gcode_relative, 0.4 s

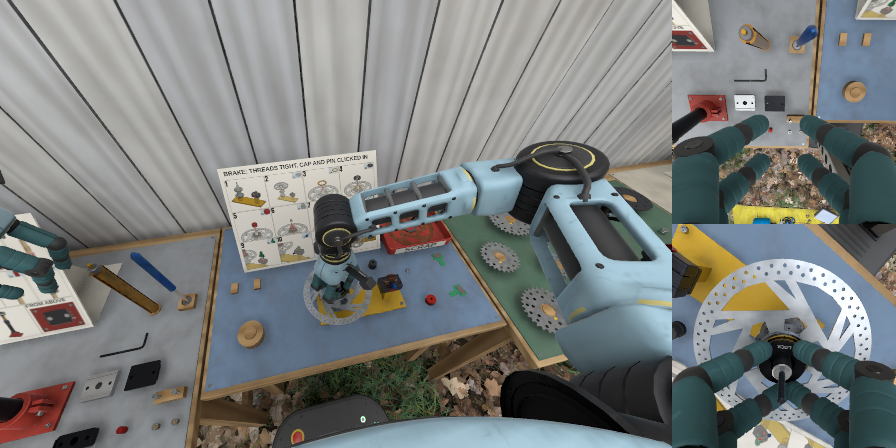R 372 -68 886, 0 -1 -100, -60 80 0, 15, tips 19 -17 128, 19 15 128, -19 7 126, -19 -3 124. L 368 352 1099, 0 0 -100, 0 -100 0, 24, tips 19 20 131, 19 -20 131, -19 -20 131, -19 20 131. Base. Camera 126 -16 1390, 64 -14 -75, -21 -98 0

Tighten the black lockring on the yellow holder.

T1 G91 G1 X0.5 Y0.5 Z-0.2 A0.0 B0.0 C0.0 S48.4
T1 M100 (thumb) -0.4 -38.0 13.8
T1 M100 (index) 0.0 48.6 22.0
T1 M100 (middle) 0.0 45.3 19.9
T1 M100 (ring) 0.0 -46.0 18.5
T2 G91 G1 X0.6 Y0.7 Z-0.5 A0.0 B0.0 C0.0 S23.8
